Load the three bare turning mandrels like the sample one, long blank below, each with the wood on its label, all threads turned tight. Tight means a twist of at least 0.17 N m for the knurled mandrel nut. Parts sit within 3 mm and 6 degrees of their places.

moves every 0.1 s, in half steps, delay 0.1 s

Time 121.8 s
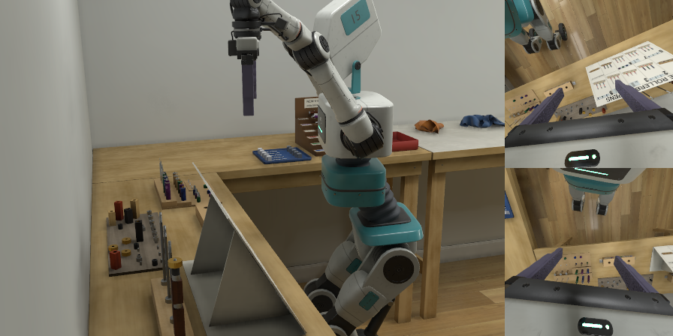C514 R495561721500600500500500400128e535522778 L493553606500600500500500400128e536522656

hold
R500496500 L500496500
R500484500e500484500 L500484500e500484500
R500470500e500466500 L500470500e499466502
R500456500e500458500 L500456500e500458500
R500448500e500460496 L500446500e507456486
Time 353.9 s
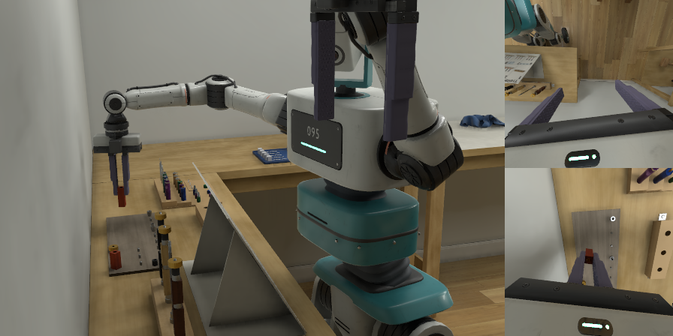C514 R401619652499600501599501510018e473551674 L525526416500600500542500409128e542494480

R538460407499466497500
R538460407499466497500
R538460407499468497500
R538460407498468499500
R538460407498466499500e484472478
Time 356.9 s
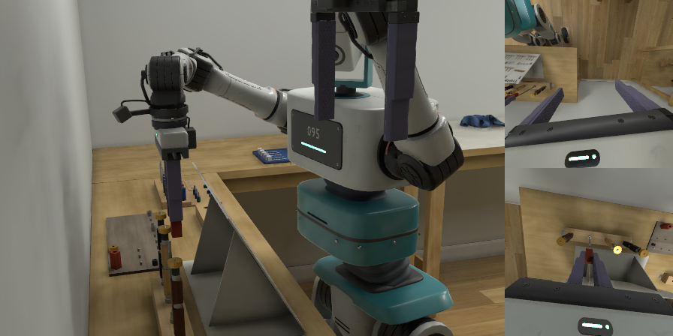C514 R458587511500600500475500597018e460526585 L525526416500600500542500409128e542494480

hold
R488504496
R479508496
R481512497
R488518496499500502500
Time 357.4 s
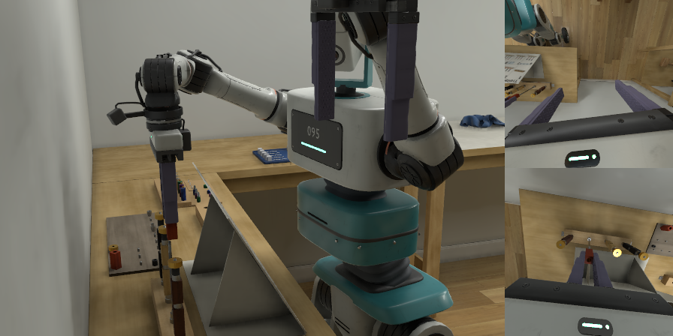C514 R455588510501600500475500597018e460527585 L525526416500600500542500409128e542494480

R496532498
R500548500e492514503
R500570500e488524501
R500588500e485536499
R498596499e485540499
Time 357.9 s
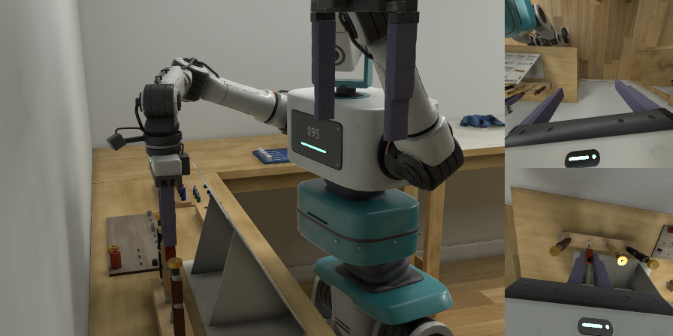C514 R454604510500600500475500597018e457533585 L525526416500600500542500409128e542494480

R498594499
R500586500
R499576502
R500552500
R500530500
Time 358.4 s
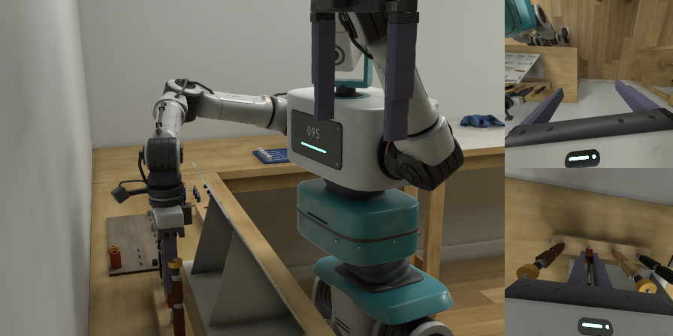C514 R454626510500600500475500597018e454544584 L525526416500600500542500409128e542494480

R502512501
hold
hold
R500500500500500500511
hold
hold
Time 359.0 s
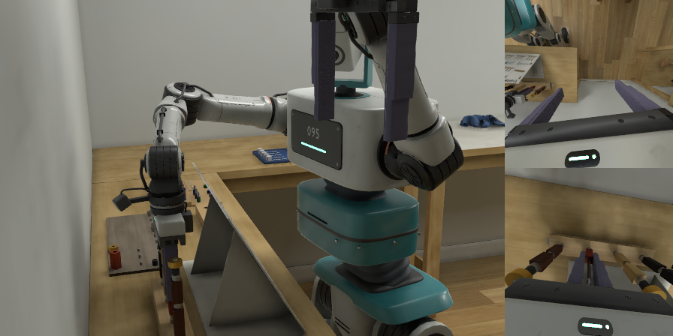C514 R454627510500600500475500597022e454545584 L525526416500600500542500409128e542494480

hold
R498498499
R498484499e504486497
R500466500e505476498
R503436499e507466504
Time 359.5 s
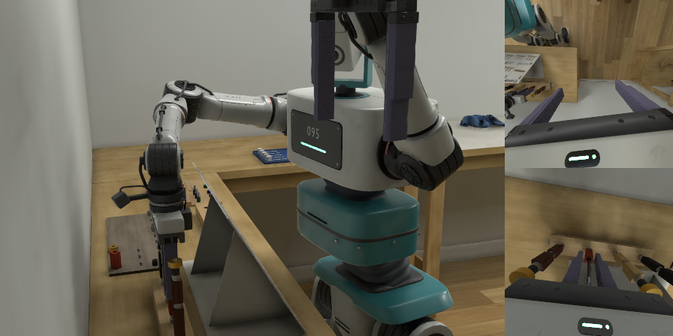C514 R454624510500600500475500597029e455542584 L525526416500600500542500409128e542494480

R502412501e510456507
R499398502
R499396502
R497402514500502500500
R492416534501502503500e506456532
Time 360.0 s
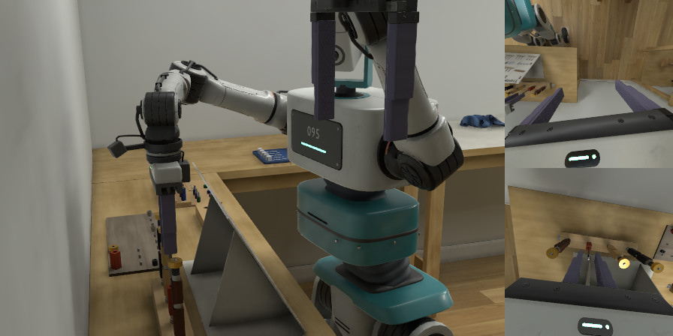C514 R454597511499600499476500597029e457531587 L525526415500600500542500409128e542494480

R485450564501504503500e493464562
R479484590500506504500e482480589
R476502600500508504500e480492602
R475504602500508504500e486498603
R477504603500506504500e493502602
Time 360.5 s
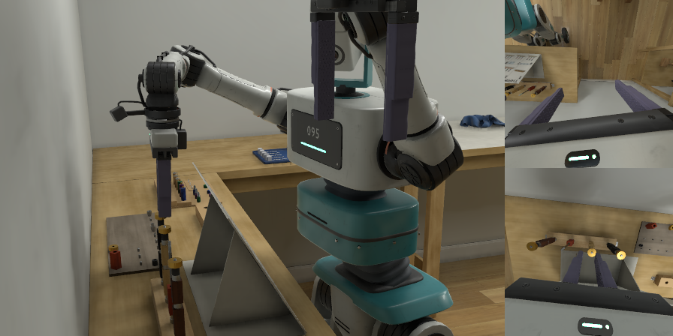C514 R448591534495600499481500598029e454525610 L525526416500600500542500409128e542494480

R477504603500506504500e499506600
R476506600500506504500e505510597
R476508600501508503500e510514595
R476514600503508504500e514520592
R476518600502506505500e520524593
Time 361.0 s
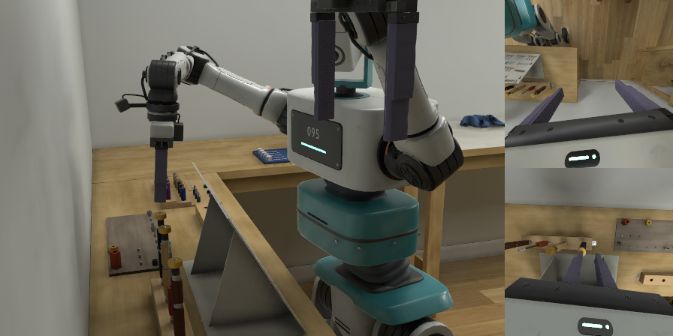C514 R442593562490600498488501599029e456529638 L525526416500600500542500409128e542494480

R477526598502506505500
R478532596500508504497
R479538595500508504500
R479542595502506505500
R478544592502506505500
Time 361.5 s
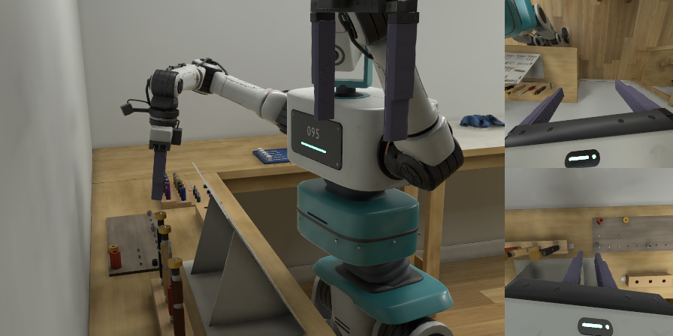C514 R436603589485599498494501600026e464541662 L525526416500600500542500409128e542494480

R479544590502508505500e547546566
R479546590502508505500e553542563
R479546590502506505500
R479546590502506505500
R479546590500508504500
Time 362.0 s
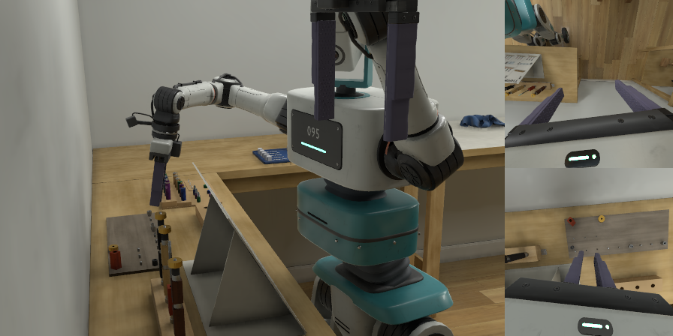C514 R430615613480598500500500600026e480554679 L525526416500600500542500409128e542494480

R478544592500508504500
R478546592502508505500
R479546590502506505500
R479546590501506507500
R480546588501506507500e553534515
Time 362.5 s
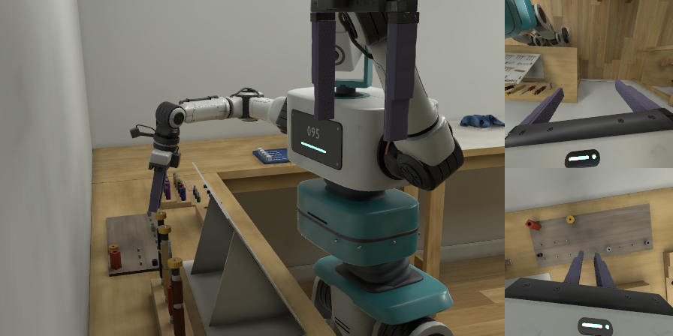C514 R425628638476597501507501600026e497565688 L525526416500600500542500409128e542494480

R482544580502506505500
R485540551
R495536524502504501500
R499520506
hold
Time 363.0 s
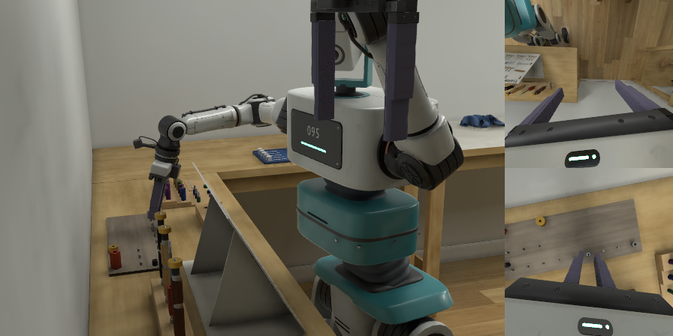C514 R422638651474596503511500599026e502568690 L525526416500600500542500409128e542494480

hold
hold
R496514498
R494530499
R496534500
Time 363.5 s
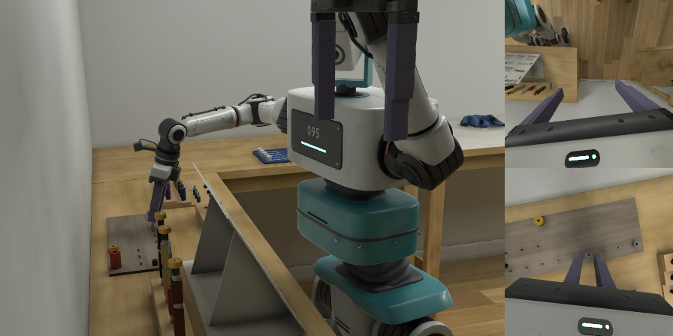C514 R421641650474596503511500599026e501568689 L525526416500600500542500409128e542494480

R500530500
R500518500
hold
hold
R500500500500498500474
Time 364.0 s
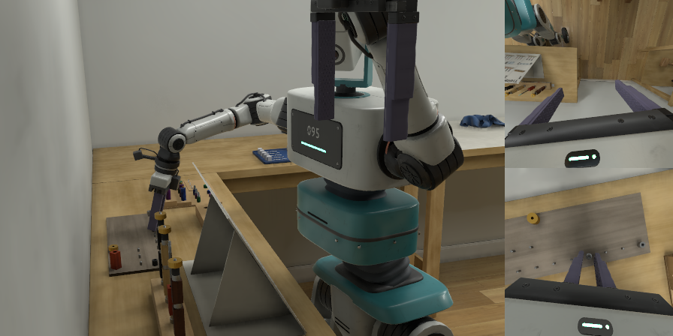C514 R421645650474596503511500599026e501567689 L525526416500600500542500409128e542494480

hold
hold
hold
hold
hold
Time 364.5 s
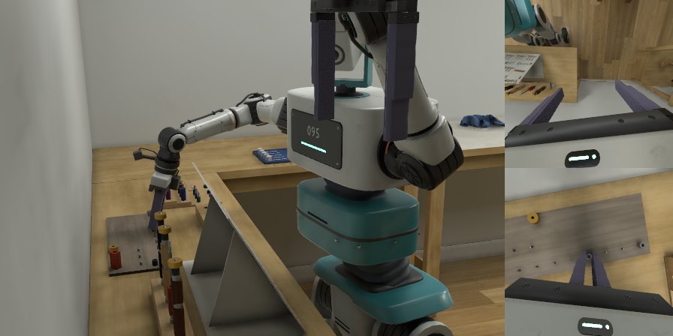C514 R421645650474596503510500600014e501567689 L525526416500600500542500409128e542494480

R500498500
R500484500
R501464494
R506446474
R515434449500498500500
R519436427500494500500
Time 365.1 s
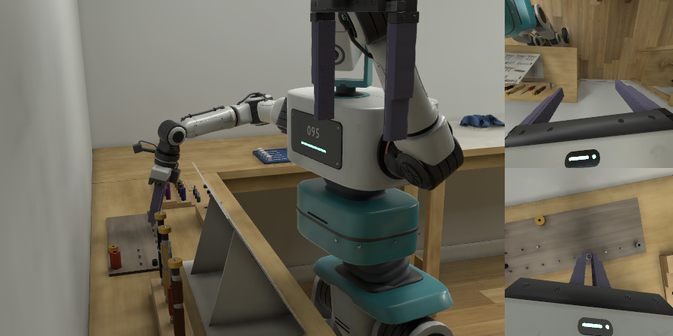C514 R422636647473596503510500600013e500567689 L525526416500600500542500409128e542494480

R522444412500492500500
R524448409500492500500
R525448407498494499500
R525448407498494499500
R525448407500492500500
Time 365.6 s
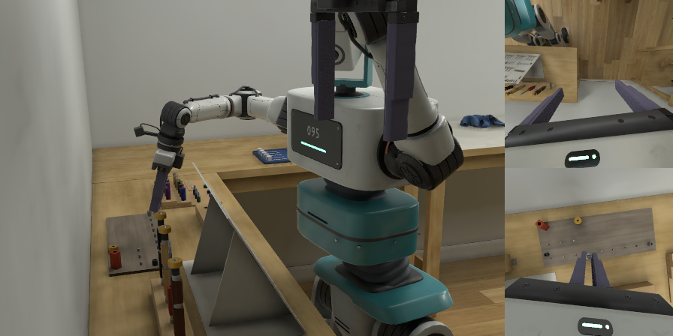C514 R428621623473596501503500600013e486559684 L525526416500600500542500409128e542494480

R525448407500492500500
R525448407499492497500e436446450
R524448409499492497500e439440442
R524448409500494500500e444442438
R525450407500494500500e448444431
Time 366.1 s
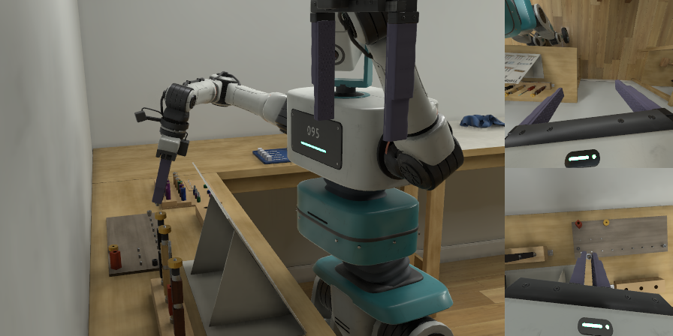C514 R435606597473596500496499600013e469545669 L525526416500600500542500409128e542494480

R523450406498492499500e456440424
R524454404498492499500
R525460403497492501500
R526470399498492499500
R527478397498492499500e476460401
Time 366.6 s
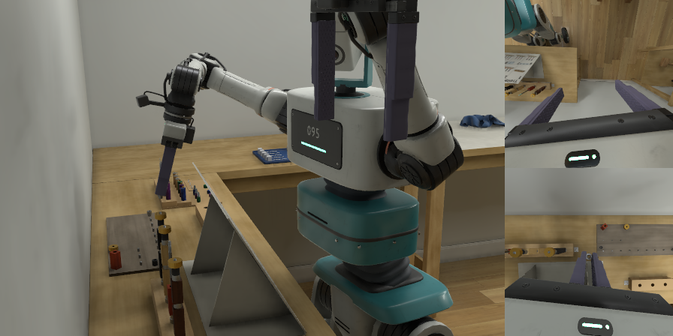C514 R442594571473596498489500599013e458530645 L525526416500600500542500409128e542494480

R526488395500492500500e482464399
R526494395499492502500e487472397
R528500395497494501500e492482400
R528504395498494499500e497488400
R526504395498492499500e504494399
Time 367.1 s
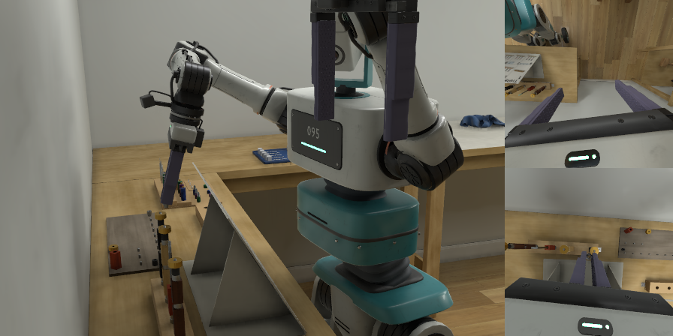C514 R449592542474596496483499599013e455523616 L525526416500600500542500409128e542494480

R526504395497492501500e510498400
R527504397497492501500e515502404
R526504405497492501500e518504411
R518504429e518506433
R510502454
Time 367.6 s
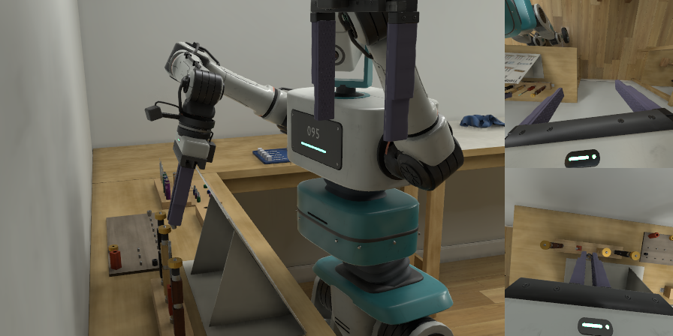C514 R457593515474596494476500597013e459524591 L525526415500600500542500409128e542494480

R505500478500498500500
R501498494500498500500
hold
R499500502
hold
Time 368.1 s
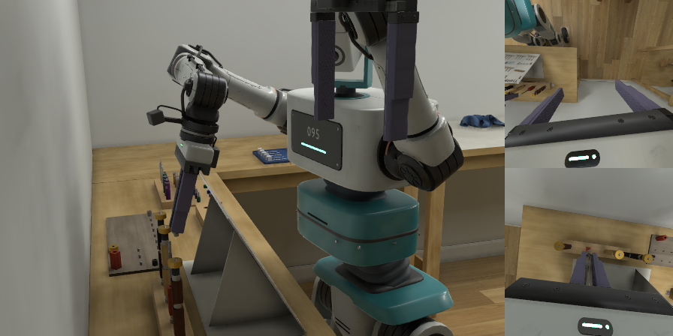C514 R458593511474596494476500597013e460524589 L525526416500600500542500409128e542494480

hold
hold
R499500502
hold
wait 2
R487500498
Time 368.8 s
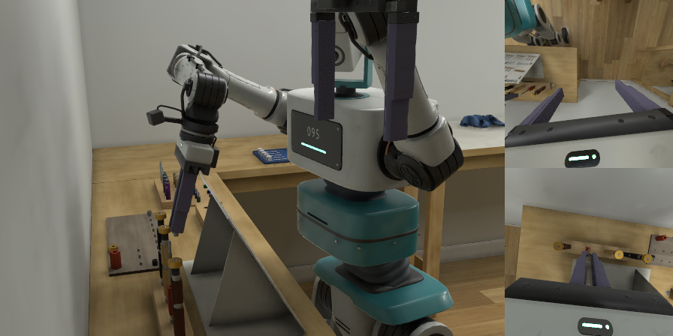C514 R457593511474596494476500597013e460524589 L525526416500600500542500409128e542494479

R476502495
R482504495
R494508499
R500514500
R500526500
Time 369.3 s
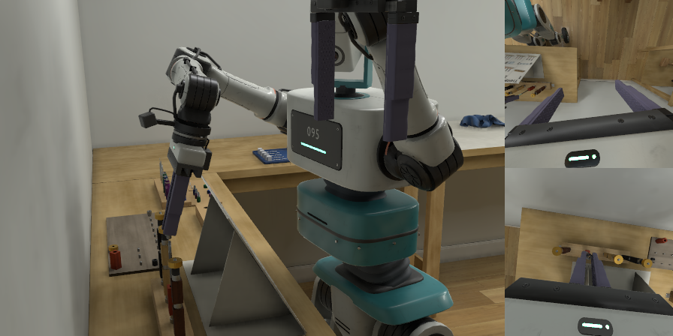C514 R454595510474596494476500597013e459526589 L525526416500600500542500409128e542494479

R498558499
R500590500e487534491
R500598500e488536489
R500590500e490536488
R500562500
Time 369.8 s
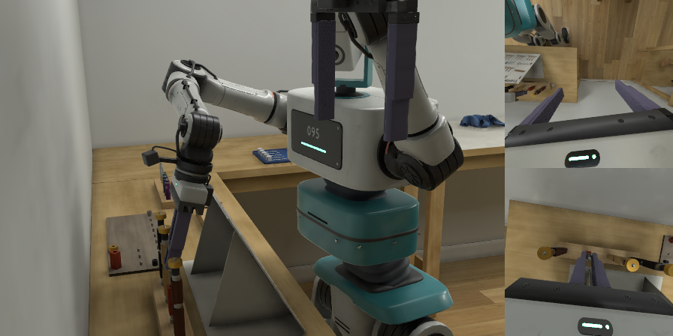C514 R454616510474596494475500597014e456535586 L525526416500600500542500409128e542494480

R500536500
R500514500
R500504500
hold
hold
R500498500500500500511
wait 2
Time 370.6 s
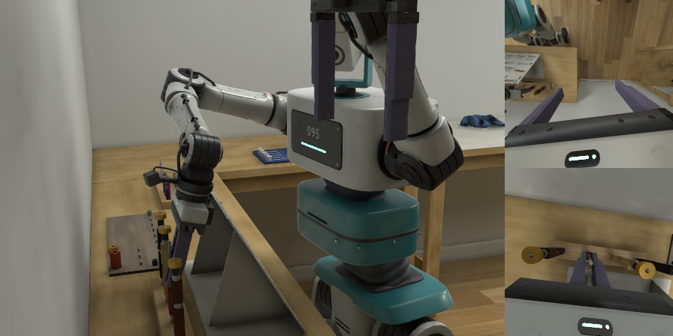C514 R454621510474596494476500597014e455537585 L525526416500600500542500409128e542494480

R500500500
hold
hold
R500498500
R500486500
R500466500
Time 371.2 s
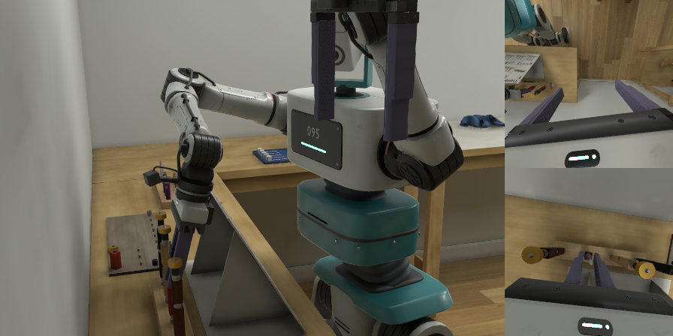C514 R454620510474596494475500597025e456536586 L525526416500600500542500409128e542494480

R500436500
R499412502e512458513
R499400502e516452513
R495400509500502500500e514456516
R478426538500510500500e502466539
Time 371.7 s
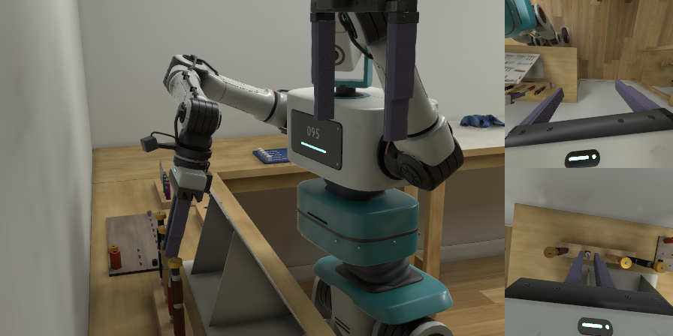C514 R454599511474596493476500597025e458526589 L525526416500600500542500409128e542494480

R461458568500516500500
R450484585500520500500
R445498591500522500500
R445506591503522499500e487502579
R447508592503522499503e493502575
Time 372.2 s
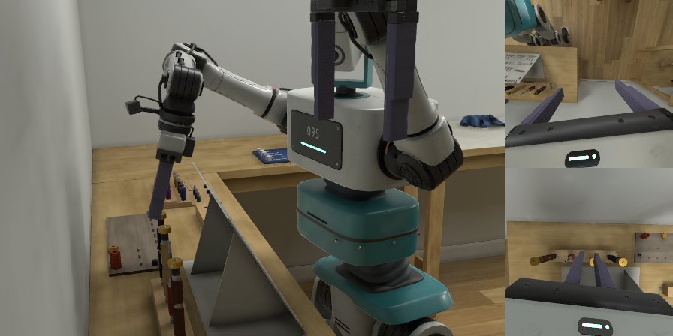C514 R442591531473596497492501600025e455524609 L525526416500600500542500409128e542494480

R447510592502524501500e493508575
R447516592500524500500e496514574
R449526588500524500500
R450536585502522501500
R452548581503522499500
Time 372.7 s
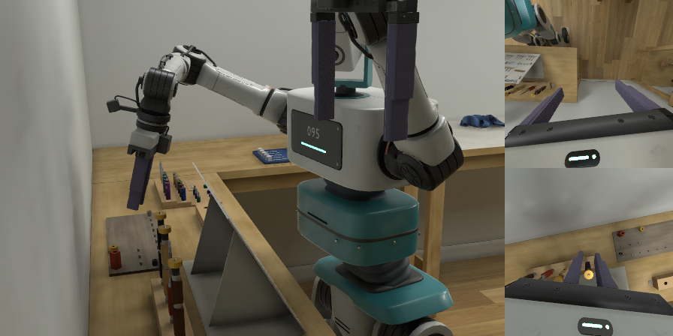C514 R428596555473596503514501599028e454529630 L525526416500600500542500409128e542494480

R455556576502524501500e500530549
R458566570500524500500e501530543
R461570568500522500500e501532538
R461574568502522501500
R460574565502522501500
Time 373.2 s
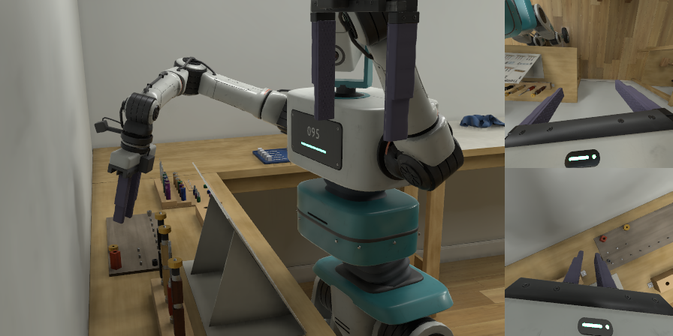C514 R416613576475596509535500594028e454538641 L525526416500600500542500409128e542494480

R462574562500522500500
R468570555499518502500
R479556537499512502500
R491540518
R497520505
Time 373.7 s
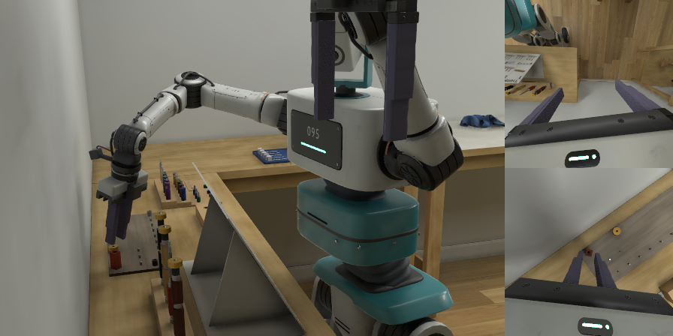C514 R408631589477596513549500587028e453547646 L525526416500600500542500409128e542494480

hold
hold
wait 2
R499498497
Re499490493
hold
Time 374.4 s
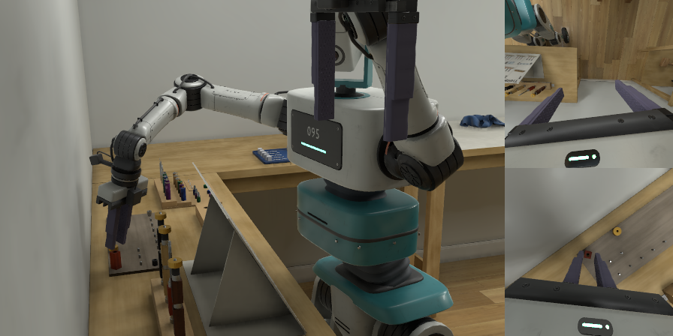C514 R408633589477596513549500587028e453546646 L525526416500600500542500409128e542494480

hold
hold
R498510499500506500500
R496522500500510500500
R497534501500508500500
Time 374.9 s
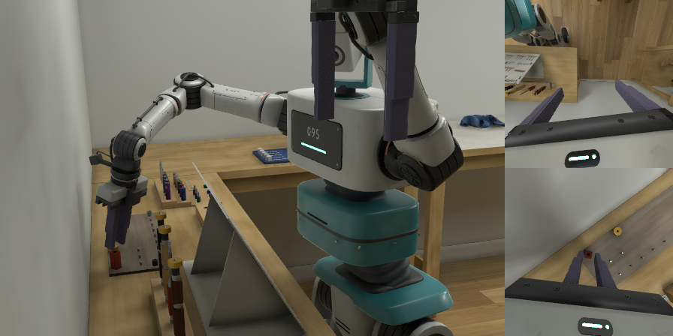C514 R408634589477596514552500585028e453547645 L525526416500600500542500409128e542495479

R500538500500504500500
R500534500
R500526500
R500514500
R500504500500500500500
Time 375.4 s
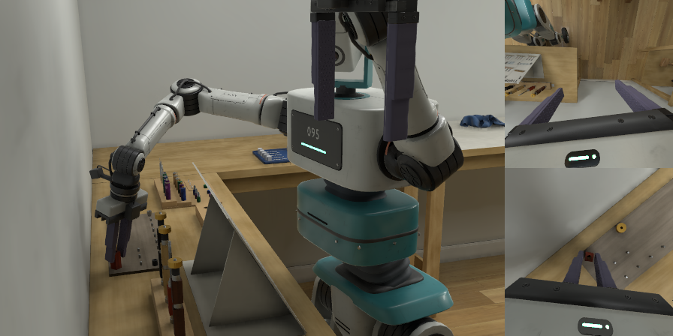C514 R407643589477596514554500584028e452550643 L525526416500600500542500409128e542495479

hold
R500500500500500500472
hold
hold
hold
R500496500
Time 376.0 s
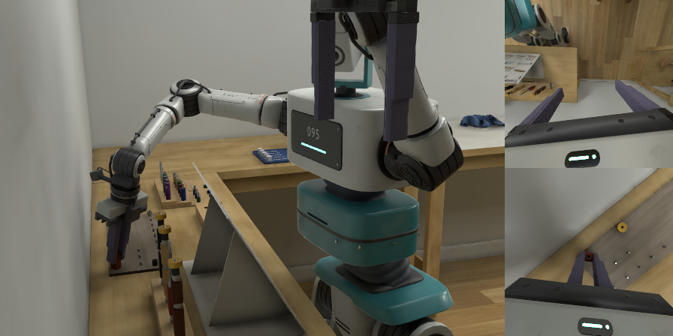C514 R407643589477596514554500584018e452550643 L525526416500600500542500409128e542495479

R500484500
R502468496
R509442487500496500500
R517422475500490500500
R524414461501484498500e505460491
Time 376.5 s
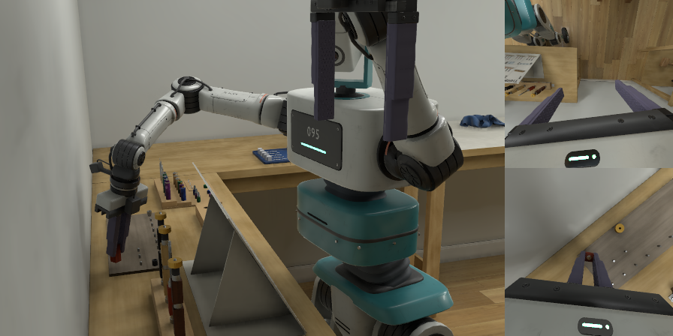C514 R408633587477596514552501585018e453546644 L525526416500600500542500409128e542495479

R532418451501480498500e503456481
R534418446502480501500
R536420447500480500500
R537420445501478498500
R535420444501478498500
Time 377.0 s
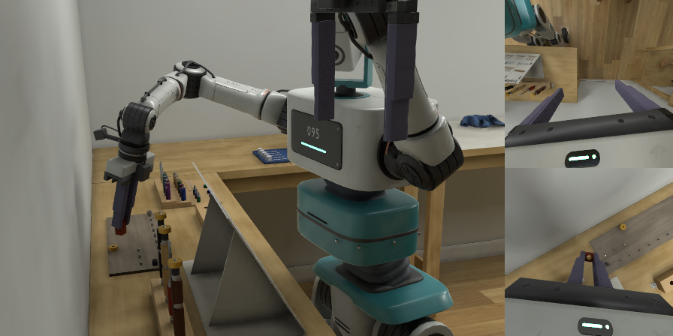C514 R417610573475596509535500594018e453535638 L525526416500600500542500409128e542494480

R537424440500478500500e505460464
R541432436498478499500e506460461
R548444428500476500500e505466451
R550456422500476500500e502472443
R551472416500478500500e501478436
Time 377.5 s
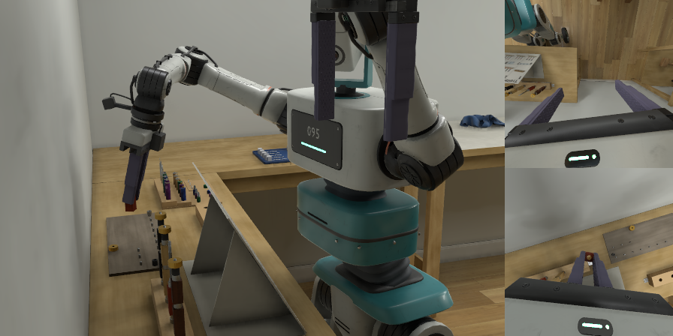C514 R429592556473596504514500599018e455525626 L525526416500600500542500409128e542494480

R553486413498478499500e503484432
R555498414498478499500e504490430
R555502414498478499500e506494427
R556504412500478500500e509496424
R556504412500478500500e512498423
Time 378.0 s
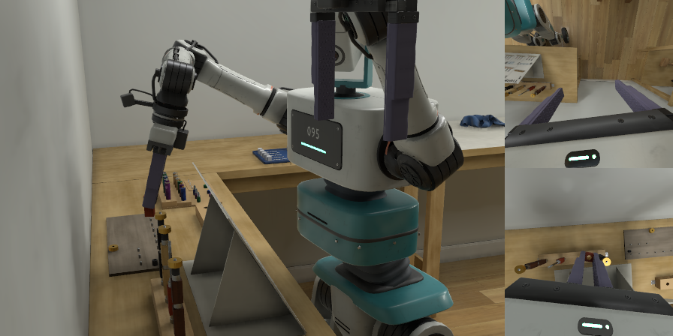C514 R442589534473596499495500600018e456523610 L525526416500600500542500409128e542494480

R554504415498480499500e515500427
R550504422498480499500e518502433
R539504441498486499500
R524502461497490501500
R512500481
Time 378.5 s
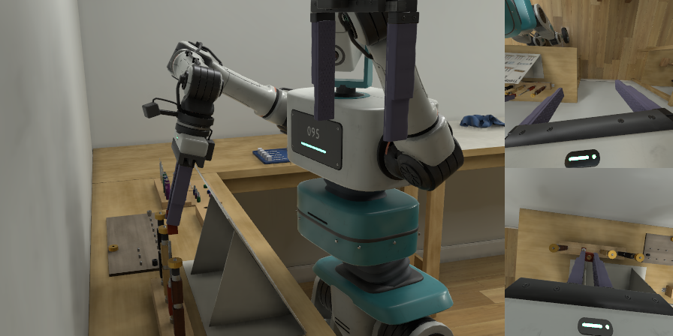C514 R457590512474596494477500597018e460523589 L525526415500600500542500409128e542494480

hold
hold
hold
R489502499
R481506497
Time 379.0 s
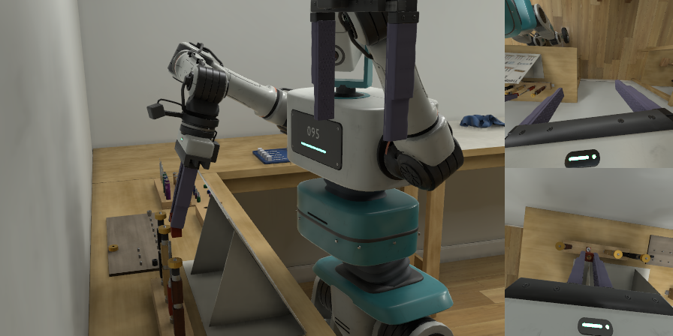C514 R458590511474596493475500597018e460523589 L525526416500600500542500409128e542494480

R482512495
R488516496
R494522499
R497532501
R500552500e494516495
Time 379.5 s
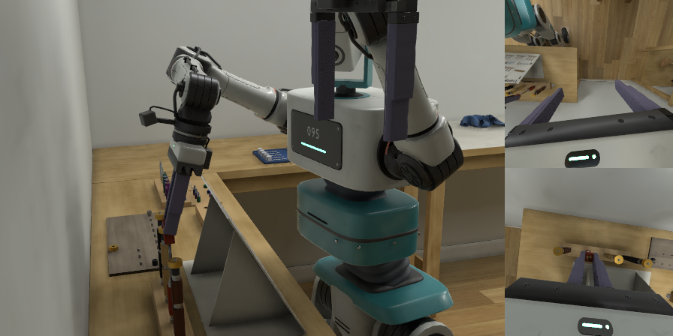C514 R454594510474596493475500597018e459525589 L525526416500600500542500409128e542494480

R500570500
R500570500
R500560500
R500542500
R500524500
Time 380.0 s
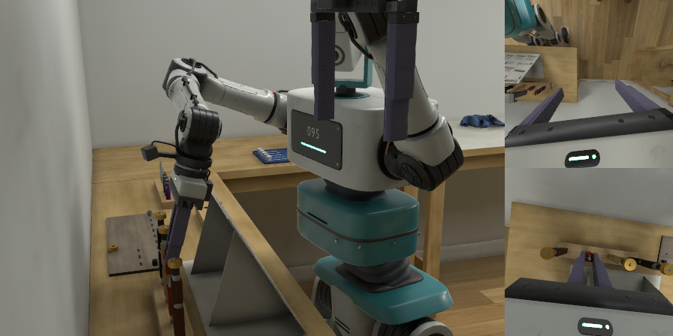C514 R454612510474596493475500597018e456533587 L525526416500600500542500409128e542494480

R500510500
R500504500
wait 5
R500502500
hold
hold
R500502500501500498511
hold
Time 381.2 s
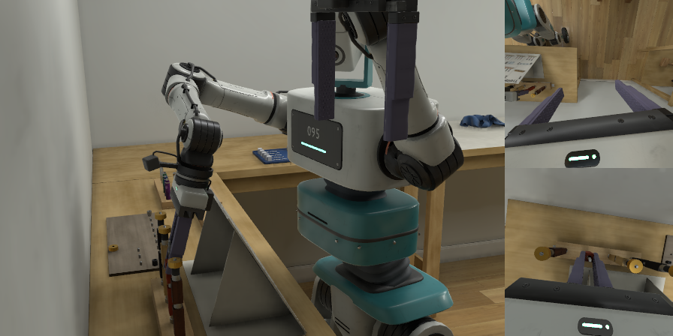C514 R454614510474596493475500597018e456534587 L525526416500600500542500409128e542494480

hold
hold
R500490500
R500474500499500502500
R498450499e511468505
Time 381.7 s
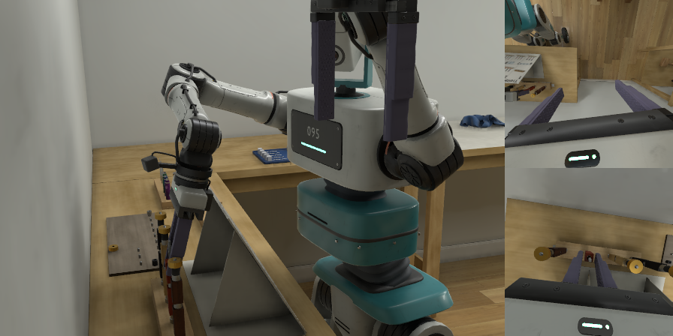C514 R454613510474596493475500597029e456533587 L525526416500600500542500409128e542494480

R500422500
R496408512502502501500
R490416538502506501500
R484444566500510500500
R479478590500512500500e487482583
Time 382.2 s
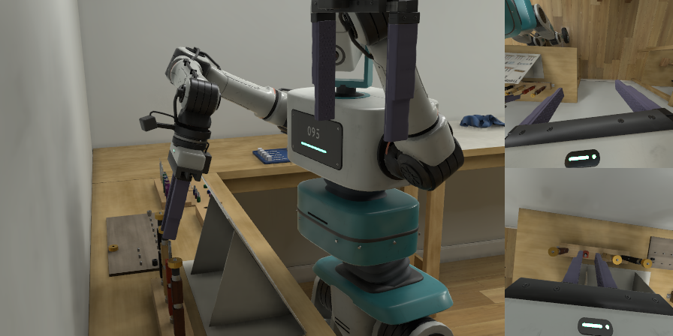C514 R453592515473596494478500598029e458524596 L525526415500600500542500409128e542494480

R474500604501514498500e486490594
R475506606501516498500
R476504605501514498500
R474506604502514501500
R474506605502516501500e504512594
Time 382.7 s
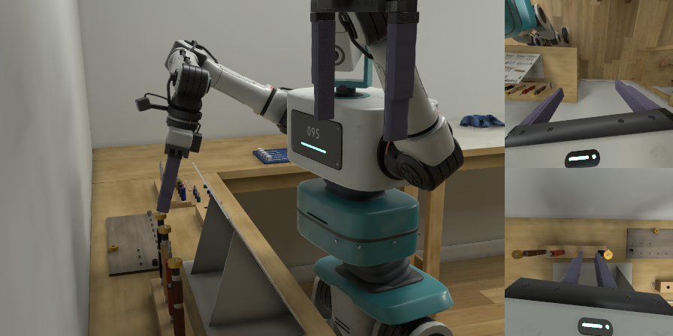C514 R446592543473596497491501600029e455524623 L525526416500600500542500409128e542494480

R475508606503516499500e510514595
R476512605501514498497e516520593
R475518602501514498497e519528590
R475522602502516501497e523534588
R475528602502516501500e528540586
